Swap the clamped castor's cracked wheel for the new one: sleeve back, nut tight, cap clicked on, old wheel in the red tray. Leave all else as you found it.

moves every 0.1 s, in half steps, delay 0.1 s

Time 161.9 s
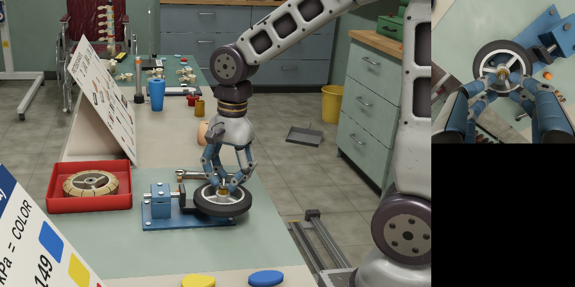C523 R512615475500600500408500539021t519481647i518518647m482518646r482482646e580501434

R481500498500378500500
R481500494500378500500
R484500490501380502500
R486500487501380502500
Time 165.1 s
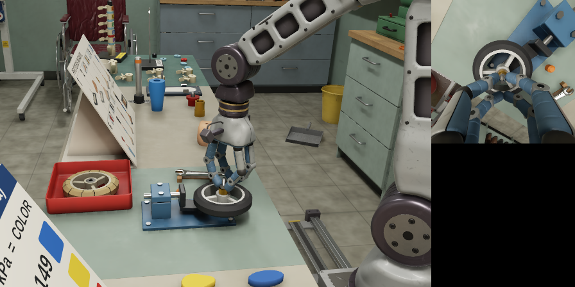C523 R513615474500600501429499571009t518487647i518512646m482507644r482494644e581501433

R504500482500626500500t501506498
R500500482500626500500t501507497i500493497m500499499r500502499
R497500481500626500500t501508497i499491497m500497499r500504499
R493500481500626500500i499490496
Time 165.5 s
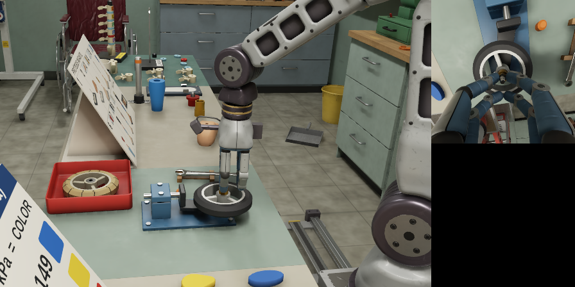C523 R514615470500600500509500600009t518487647i518512646m482508644r482493644e583500432

R487500484500626500500t500510496i499489496m500495498r500505498
R485502488500626500500t500509496r500504498
R484500490500626500500t500507497i499491497m500497499r500502499
R481500494500624500500t500506497i499492497m500499500r500501500
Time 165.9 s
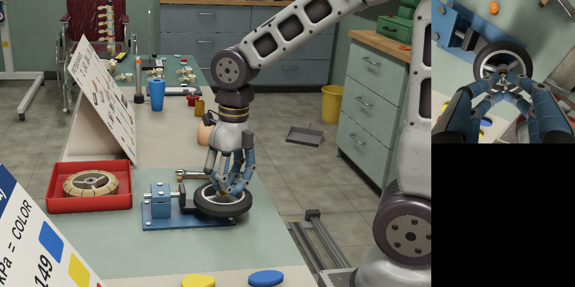C523 R512615467500600500583499556008t518488647i518512646m482507644r482494644e583500432

R481500498498618501500i499493497r500499500
R487500500498580501500t500505498i499493497m500499500
R496500500500538500500t500504499i500494498m500499500
Rt500501500i500497500m500500499r500501500
